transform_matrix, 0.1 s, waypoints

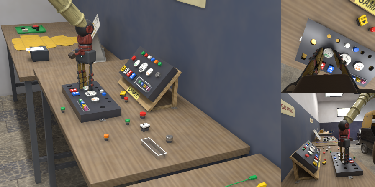R 673 -20 922, 0 0 -100, 15 -99 0, 40. Camera -248 -1361 1545, 64 67 -38, 73 -68 2
matrix: 0.989 0.147 0.000 0.673 0.147 -0.989 0.003 -0.020 0.000 -0.003 -1.000 0.922; gripper: 0.040

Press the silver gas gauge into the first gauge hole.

matrix: 0.989 0.147 0.000 0.672 0.147 -0.989 0.001 -0.021 0.000 -0.001 -1.000 0.914; gripper: 0.031
